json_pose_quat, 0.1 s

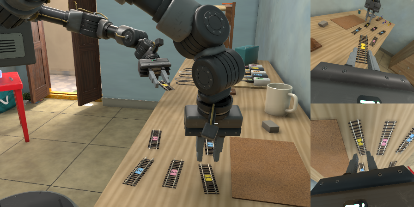R 404 -702 46, 13 22 -97, -87 49 0, 26. L 506 -313 101, -18 -91 -38, -98 19 0, 29. Camera 24 -1162 376, 45 83 -33, 88 -47 0
{"right": {"position": [0.404, -0.702, 0.046], "rotation": [0.110, -0.501, 0.856, 0.062], "gripper": 0.026}, "left": {"position": [0.506, -0.313, 0.101], "rotation": [0.431, 0.529, -0.640, 0.354], "gripper": 0.029}}

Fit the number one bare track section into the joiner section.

{"right": {"position": [0.404, -0.702, 0.030]}, "left": {"gripper": 0.000}}
